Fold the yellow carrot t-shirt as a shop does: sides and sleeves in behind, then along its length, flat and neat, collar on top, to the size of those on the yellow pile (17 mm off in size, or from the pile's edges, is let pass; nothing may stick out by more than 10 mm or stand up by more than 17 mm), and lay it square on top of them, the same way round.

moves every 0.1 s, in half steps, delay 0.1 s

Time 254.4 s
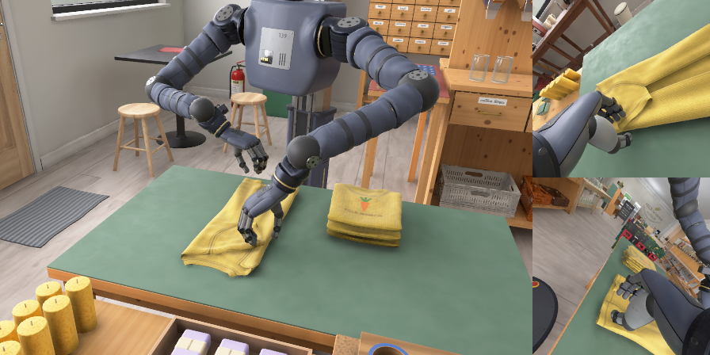C524 R494629548525596492592474471029t515525624i521569625m504569625r487570622l472571609e413591620 L503634467514599497599486500032t515477624i521430625m504429625r487429622l472428610e587556497

L520498499501496498500t500501500i500499500
L520498499501496496500
L516496500500494498500
L516492504500492500500
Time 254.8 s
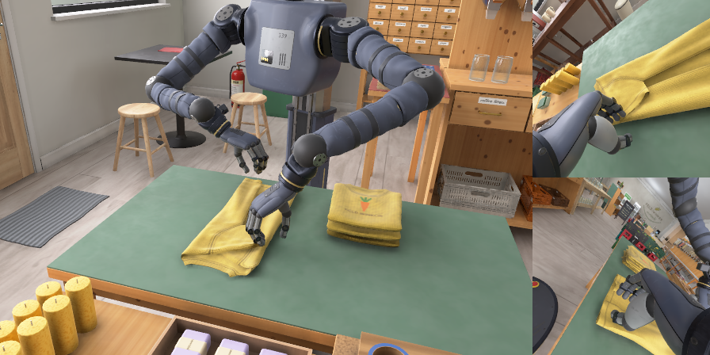C524 R494629548525596492592474471029t515525624i521569625m504569625r487570622l472571609e413591620 L507633466517599497599483503034t515477624i521429625m504429625r487428622l472427610e590555498

L517488508499490504500
L518482512500488506500
L519476518500488506500
L516468521499490504500
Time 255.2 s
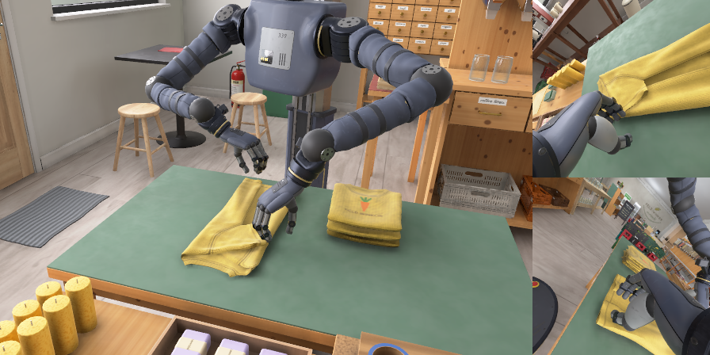C524 R494629548525596492592474471029t515525624i521569625m504569625r487570622l472571609e413591620 L511631468515599498598486511034t515477624i521429625m504429625r487428622l472427610e595553500

L515464525499490504500
L515460527500488506500
L515460527500488506500
L509474518
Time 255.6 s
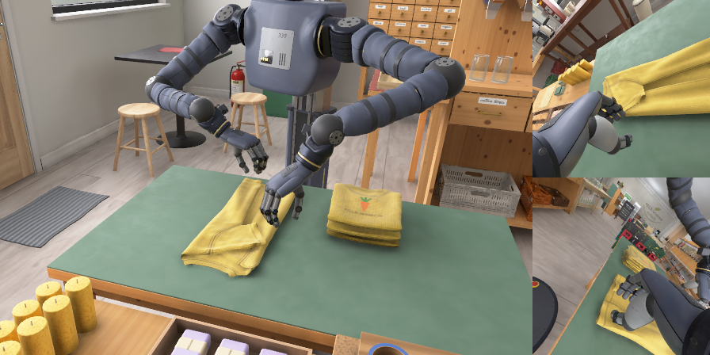C524 R494629548525596492592473471029t515525624i521569625m504569625r487570622l472571609e413591620 L513625472511599498598489518034t515477624i521429625m504429625r487428622l472427610e603549504

hold
hold
hold
hold
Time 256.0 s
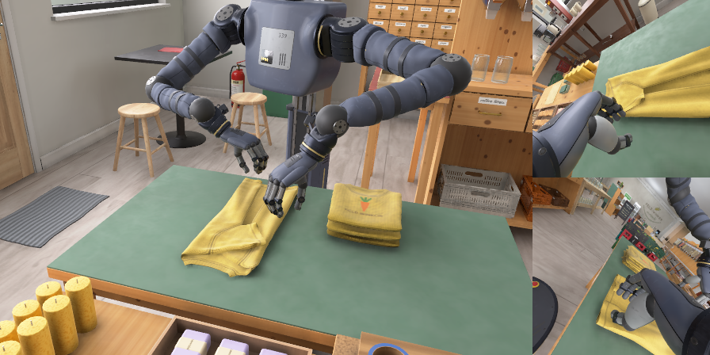C524 R494629548525596492592474471029t515525624i521569625m504569625r487570622l472571609e413591620 L515620475509600498597491522034t515477624i521429625m504429625r487428622l472427610e606548506

L498498500 B500500501
R498500500 L496500501 B500500503
R496500501 L494500500 B500500506
R494500501500502502500 L492500500500502500500 B499500508
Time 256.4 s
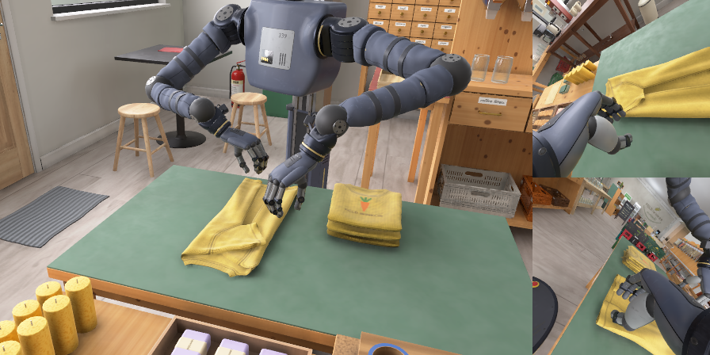C524 R494629548525596492592474472029t515525624i521569625m504569625r487570622l472571609e413591620 L515620475509600498597491522034t515477624i521429625m504429625r487428622l472427610e606548506

R494500501 L490500500 B499500510
R493500504500504500500 L486500501500504500500 B499500512
R489500505 L480498501500504500500 B500500514
R487500505500504500500 L473498500500504500500e479500486 B499500516
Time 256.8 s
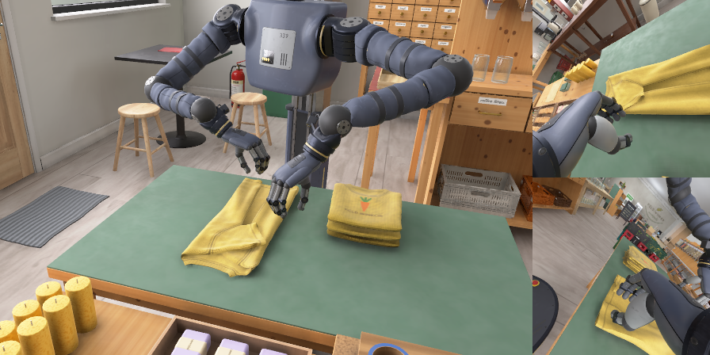C524 R495629548525597493593474473029t515525624i521569625m504569625r487570622l472571609e413590618 L517620475509600499597491523034t515477624i521429625m504429625r487428622l472427610e608549507

R484498503500506500500 L471500500500504500500e476498485 B499500518
R485500505500506500500 L470500502500506500500 B499500519
R481500508500506500500 L466500502500508500500 B499500520
R479500508500508500500 L460500501500508500500 B499500521
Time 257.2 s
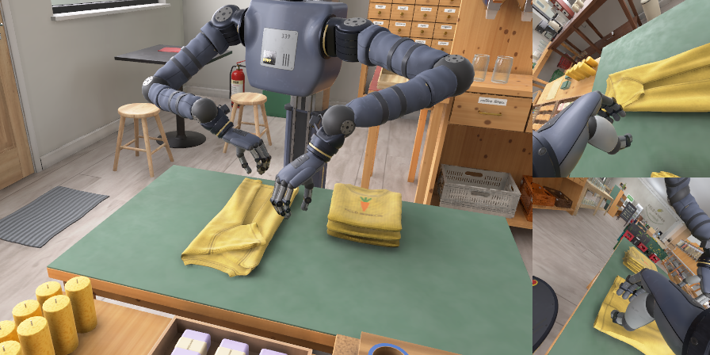C524 R496629547525597493593474474029t515525624i521569625m504569625r487570622l472571609e411590615 L519620475510600499596491525034t515477624i521429625m504429625r487428622l472427610e609549508

R477500508500508500500 L456500503500508500500 B499500522
R477500507500508500500 L456500502500508500500 B498500523
R477500509500508500500 L456500501500508500500 B498500524
R477500510500508500500 L454498503500508502500 B499500524
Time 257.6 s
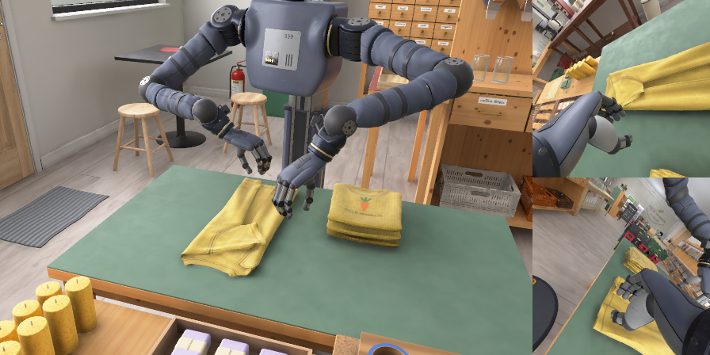C524 R497629547525597493593474474029t515525624i521569625m504569625r487570622l472571609e410589613 L520620475510600499596491525034t515477624i521429625m504429625r487428622l472427610e610551510

R475500508500510500500 L452498502500508502500 B499500524
R472500508500510500500e482486525 L448500501500510500500 B499500524
R474500509500510500500 L448500502498510500500 B499500523
R474500509500510500500 L450500501498510500500 B498500522
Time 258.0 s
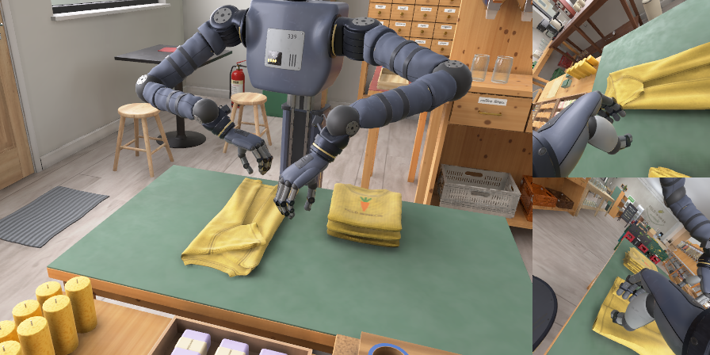C524 R497629547525597493593474475029t515525624i521569625m504569625r487570622l472571609e407587610 L521620475509600500596491526034t515477624i521429625m504429625r487428622l472427610e610553512

R474500510500508500500 L452500503500510500500 B498500522
R476500510500508500500 L452498504500508500500 B499500521
R478500508500508500500 L454500503500508500500 B499500520
R478500507500508500500 L456500500500508500500 B499500518
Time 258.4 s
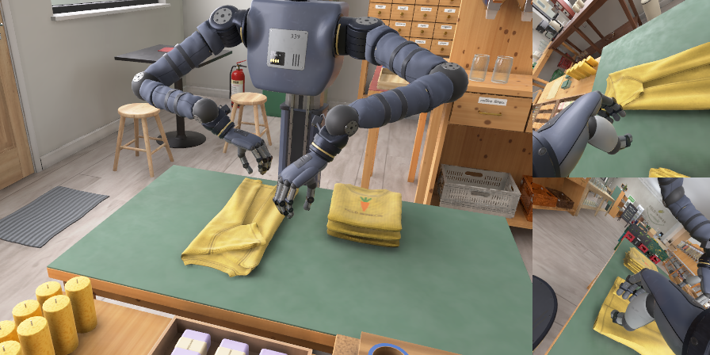C524 R497629547525597493593474475029t515525624i521569625m504569625r487570622l472571609e405585609 L520620475509600499596491525034t515477624i521429625m504429625r487428622l472427610e609554514

R478500507500508500500 L460500502500508500500 B499500517
R479500509500508500500 L462498501500508500500e465500486 B499500515
R481500509500506500500 L466500501500506500500e471496488 B499500513
R483500507500506500500 L468500503500506500500 B500500511
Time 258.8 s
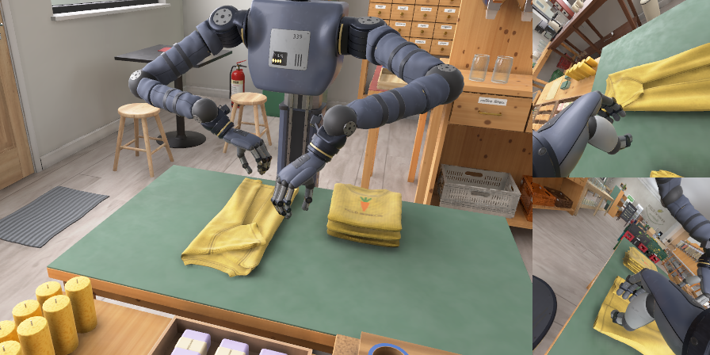C524 R496629547525597493593474474029t515525624i521569625m504569625r487570622l472571609e403584608 L519620475510600499597491524034t515477624i521429625m504429625r487428622l472427610e607555515

R485500505500506500500 L472500501 B500500510
R487500505500504500500 L476500501500504500500 B499500507
R491500505500504500500 L480500502498504502500 B499500505
R491500505 L484498502498504502500
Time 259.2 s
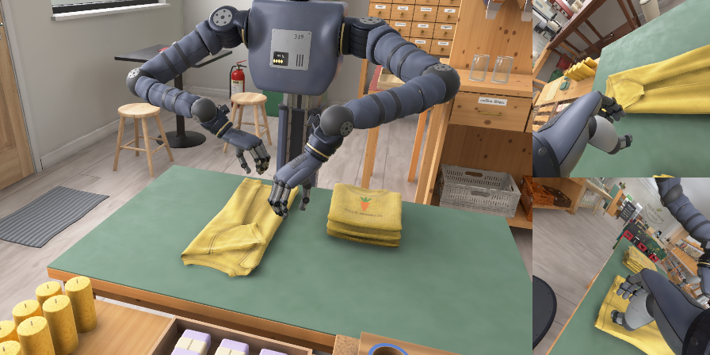C524 R495629548525597493593474473029t515525624i521569625m504569625r487570622l472571609e402582608 L517620475510600499597491524034t515477624i521429625m504429625r487428622l472427610e605556516

R494500503500502500500 L488498503
R494500501 L490500501500502500500
L492500499
hold
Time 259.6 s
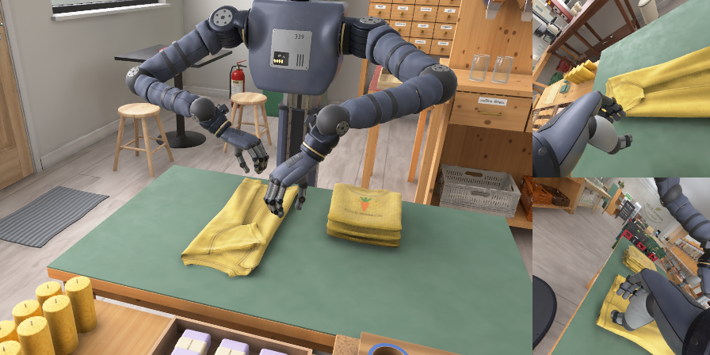C524 R495629548525597492592474472029t515525624i521569625m504569625r487570622l472571609e401581609 L515620475509600498597492522034t515477624i521429625m504429625r487428622l472427610e604556515

L500500502
hold
hold
hold
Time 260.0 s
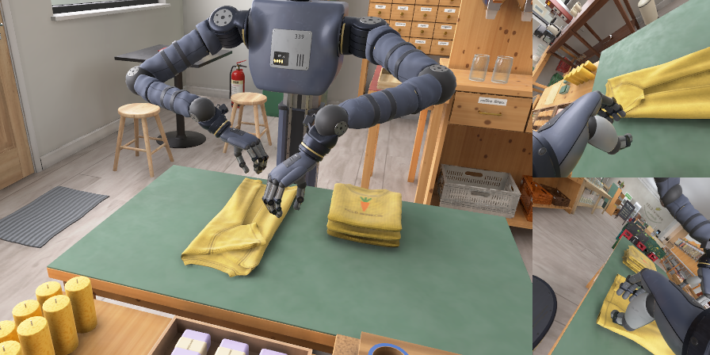C524 R494629548525597492592474472029t515525624i521569625m504569625r487570622l472571609e401581609 L514620475509600498597492522034t515477624i521429625m504429625r487428622l472427610e603556515

R500500500500506500500 L501502510500498502500
R500500502502510500500 L503502521500494502500
R500500502502512500500 L505504525500492502500
R500500502502514500500 L505504527500492502500
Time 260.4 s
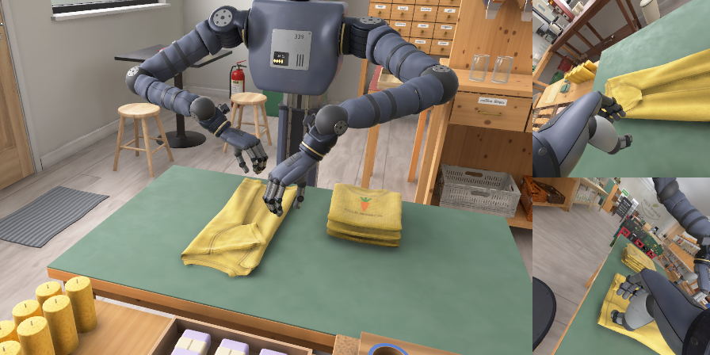C524 R494629548524597492591474467029t515525624i521569625m504569625r487570622l472571609e401581610 L515621478508600498597493525034t515477624i521429625m504429625r487428622l472427610e605556516

R498502502502516500500 L506506531501492504500
R498502502504518500500 L506506535501490504500
R500500502504522500500 L507508541500488504500
R500502502504524500500t500499500l500501500 L508508545500488504500
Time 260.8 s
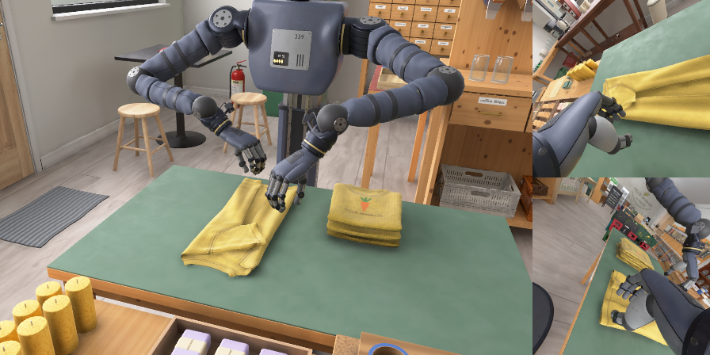C524 R494629549523597491587475457029t515525624i521569625m504569625r487570622l472571609e401582613 L516622484506600499595495530034t515477624i521429625m504429625r487428622l472427610e609557518

R500502502504526502500 L508508551501486506500
R498502502504528502500 L509510556501484506500
R500502502504530500500 L511510558501482506500
R500502502506532501500 L510510562501482506500i500501500e526516519
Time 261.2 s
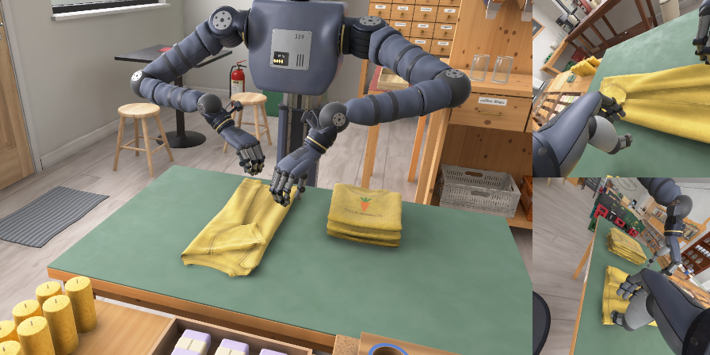C524 R493630549520597490575478438030t514524624i521569625m504569625r487570622l472572609e402586617 L518624496501600500591499542034t515477624i521429625m504429625r487428622l472427610e616559521

R498502502506534501500 L510512564501482506500e524520521
R498502504506534503500i500501500m500501500r500501500 L510514566501482506500e523526523
R500504504506534503500 L510512566501482506500e521528525
R498502502504534500500 L510510562499482506500e517530524
